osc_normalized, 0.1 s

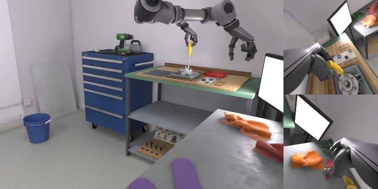R 380 -400 1120, 0 0 -100, 98 -18 0, 53, tips 15 13 124, 24 81 125, 5 81 126, -11 40 66, -27 38 59. L 439 376 1118, -2 -1 -100, -83 56 2, 21, tips 14 -25 124, 22 -61 125, 5 -62 125, -12 -43 55, -28 -40 51. Base. Camera -215 -1330 1243, 15 95 -29, 99 -15 1

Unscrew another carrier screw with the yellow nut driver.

[0.000, 0.000, 0.000, 0.000, 0.000, 0.000, -0.10, 0.000, 0.000, 0.000, 0.000, 0.000, 0.000, 0.000, 0.000, 0.000, 0.000, 0.000, 0.000, 0.000, 0.000, 0.000, 0.060, 0.089, -0.009, 0.005, 0.008, -0.247, 0.86, 0.000, 0.000, 0.000, 0.000, 0.000, 0.000, 0.000, 0.000, 0.000, 0.000, 0.000, 0.000, 0.000, 0.000, 0.000, 0.000, 0.000, 0.000]
